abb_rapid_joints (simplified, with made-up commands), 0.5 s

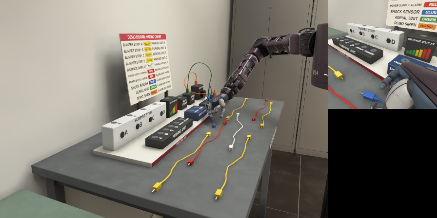R joints 83 80 -125 116 3 -13 128, 428 -241 44, 10 61 -78, 98 -19 -2, 16, tips 13 19 104, 13 59 106, 5 37 62, -8 33 56, -18 33 50. Torso joints 673. Base. Camera 737 931 396, -6 -96 -26, -100 6 -1
MoveAbsJ [83.4,79.7,-124.6,116.1,2.7,-12.6,128.0], v10, fine, tool0;
g_MoveTo 16.1;
Set_thumb [12.6,19.3,104.4];
Set_index [12.8,59.2,105.6];
Set_middle [5.1,36.8,62.2];
Set_ring [-8.4,33.4,55.6];
Set_little [-18.1,32.5,49.8];
Set_torso [673.4];
Set_base [0.0,0.0,0.0];

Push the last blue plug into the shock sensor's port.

MoveAbsJ [68.6,74.0,-111.3,112.7,-2.2,-16.2,132.5], v150, fine, tool0;
g_MoveTo 15.9;
Set_thumb [13.3,18.9,104.3];
Set_index [12.7,58.8,105.5];
Set_middle [5.0,36.9,62.4];
Set_ring [-8.4,33.4,55.5];
Set_little [-17.9,32.4,49.8];
Set_torso [675.7];
Set_base [-0.2,-0.1,0.0];
